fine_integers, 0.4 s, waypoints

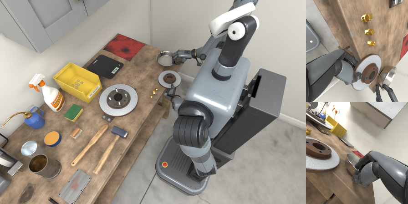R 367 -398 908, 45 13 -89, 86 23 46, 8, tips 17 35 124, 25 60 124, 6 58 125, -14 59 121. L 301 -203 886, 34 -94 0, -34 -13 93, 7, tips 18 -37 123, 25 -63 124, 6 -56 125, -13 -53 121. Camera 55 490 1827, 26 -47 -84, -87 -49 0
36663,-39790,90781,17062,22236,5534,825,1701,3461,12364,2471,6034,12447,560,5838,12461,-1364,5897,12125,30078,-20263,88631,16035,-206,5684,670,1759,-3651,12288,2499,-6326,12429,560,-5615,12451,-1314,-5343,12129

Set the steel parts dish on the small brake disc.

36628,-39785,90794,17058,22235,5535,0,1653,3915,12373,2450,5360,12455,560,5185,12464,-1359,5746,12134,30021,-20253,88681,16025,-221,5697,0,1659,-4451,12088,2398,-5720,12248,560,-5228,12258,-1322,-5335,12130
